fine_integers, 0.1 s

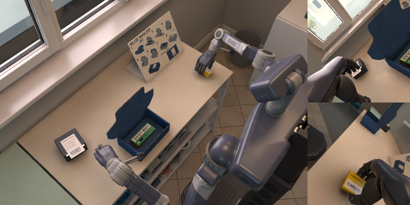R 520 -394 25, 0 0 -100, 10 99 0, 46, tips 16 13 124, 21 74 125, 4 74 126, -13 74 121, -28 88 110. L 463 429 222, 20 -5 -98, -95 25 -21, 79, tips 15 0 125, 21 -94 126, 4 -94 125, -13 -95 122, -28 -95 107. Base. Camera -34 722 1458, 37 -43 -83, -75 -66 1
52024,-39357,2535,-1606,-31367,-57,4566,1571,1289,12447,2050,7355,12533,382,7355,12554,-1296,7362,12143,-2799,8797,10965,46254,42933,22208,-18283,23815,-2470,7927,1542,34,12465,2082,-9396,12582,420,-9391,12547,-1251,-9471,12196,-2798,-9534,10691,0,0,0

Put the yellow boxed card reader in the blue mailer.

52059,-39300,6464,-1613,-31369,-59,3100,1731,4268,11837,2011,5617,12138,416,6450,12336,-1196,6980,12044,-2799,8897,10965,46225,42934,22224,-18282,23813,-2477,7915,1548,57,12462,2079,-9415,12579,346,-9369,12548,-1250,-9438,12194,-2796,-9502,10707,-6,-6,2
